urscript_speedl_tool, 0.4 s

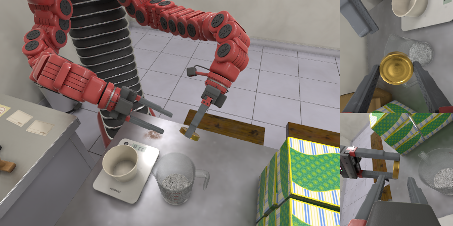R -33 431 355, 84 53 -10, -48 66 -58, 40. L 42 471 350, -49 66 -57, 18 72 67, 60. Camera 695, -3 74 67, 100 4 0

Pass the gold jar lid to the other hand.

speedl(in_tool([0.001, 0.000, 0.115, 0.00, 0.00, 0.02]), a=5) # right
rq_move(255) # right
speedl(in_tool([0.000, 0.000, -0.001, 0.00, 0.00, 0.00]), a=5) # left
rq_move(96) # left
